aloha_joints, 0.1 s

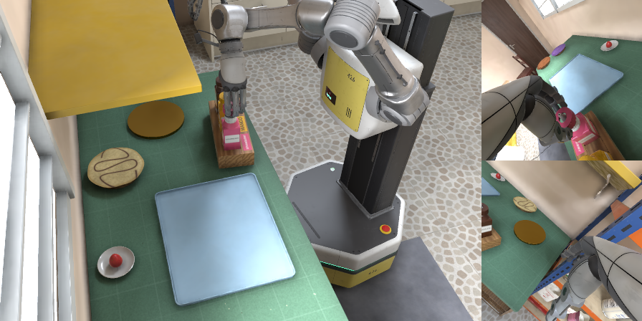R joints 83 119 -48 112 -70 81 -158, 407 -419 1064, 0 0 -100, 100 0 0, 104, tips 9 -10 133, 25 112 135, 7 113 135, -11 113 131. L joints 143 33 -108 100 125 -98 147, 546 27 1019, 0 1 -100, -30 -96 0, 39, tips 14 -22 134, 25 -76 135, 6 -78 136, -11 -71 131. Torso joints 481. Base. Camera 960 938 1815, -31 -63 -71, -90 44 0
[2.498, 0.569, -1.891, 1.747, 2.177, -1.705, 2.566, 0.37, 0.014, -0.022, 0.134, 0.025, -0.076, 0.135, 0.006, -0.078, 0.136, -0.011, -0.071, 0.131, 1.440, 2.076, -0.832, 1.953, -1.220, 1.420, -2.759, 1.00, 0.009, -0.010, 0.133, 0.025, 0.112, 0.135, 0.007, 0.113, 0.135, -0.011, 0.113, 0.131, 0.481, 0.000, 0.000, 0.000]

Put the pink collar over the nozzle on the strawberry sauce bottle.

[2.486, 0.564, -1.894, 1.765, 2.169, -1.686, 2.585, 0.22, 0.014, -0.026, 0.133, 0.024, -0.073, 0.135, 0.006, -0.076, 0.135, -0.011, -0.072, 0.131, 1.440, 2.076, -0.832, 1.954, -1.220, 1.420, -2.759, 1.00, 0.009, -0.010, 0.133, 0.025, 0.112, 0.135, 0.007, 0.113, 0.135, -0.011, 0.113, 0.131, 0.481, 0.000, 0.000, 0.000]
